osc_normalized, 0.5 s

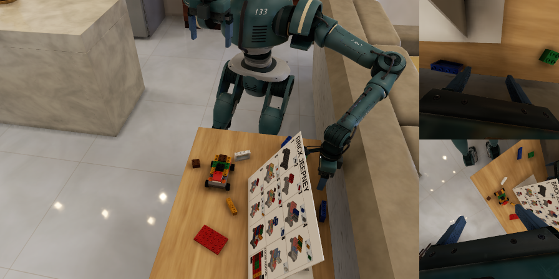R 416 15 506, 0 0 -100, 0 100 0, 110. L 408 448 70, 0 -1 -100, -98 -22 0, 77. Base. Camera 1168 451 929, -61 -37 -70, -49 87 -3

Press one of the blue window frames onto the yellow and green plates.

[0.000, 0.000, 0.000, 0.000, 0.000, 0.000, -1.00, 0.518, 0.189, -0.006, 0.000, 0.000, 0.000, -0.41, 0.000, 0.000, 0.000]
